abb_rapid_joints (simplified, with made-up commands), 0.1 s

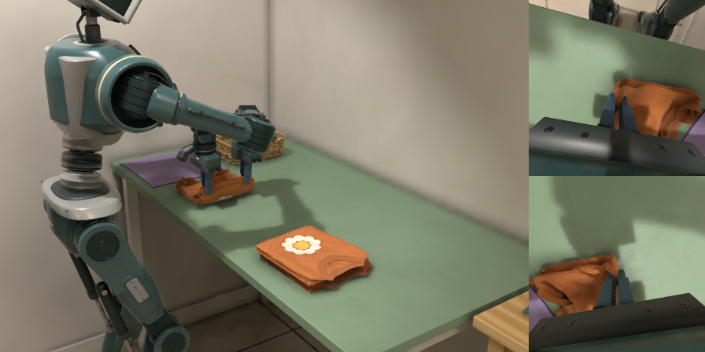R joints 66 17 -85 83 -110 84 66, 455 -27 854, -3 3 -100, 0 -100 -3, 6. L joints 62 10 -94 105 60 -91 95, 319 -31 854, 3 3 -100, 1 100 3, 8. Torso joints 446. Base. Camera -479 -1603 1579, 50 79 -36, 84 -54 -1
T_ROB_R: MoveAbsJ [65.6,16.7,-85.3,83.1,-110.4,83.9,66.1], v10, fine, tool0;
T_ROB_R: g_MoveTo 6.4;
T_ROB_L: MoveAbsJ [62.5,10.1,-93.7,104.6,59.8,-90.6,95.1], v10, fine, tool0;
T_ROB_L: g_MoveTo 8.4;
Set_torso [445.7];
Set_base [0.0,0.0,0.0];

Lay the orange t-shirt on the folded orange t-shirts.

T_ROB_R: MoveAbsJ [66.9,17.0,-84.2,84.7,-109.3,85.5,66.8], v100, fine, tool0;
T_ROB_R: g_MoveTo 5.2;
T_ROB_L: MoveAbsJ [63.8,10.5,-92.0,106.5,61.7,-92.6,95.7], v100, fine, tool0;
T_ROB_L: g_MoveTo 7.5;
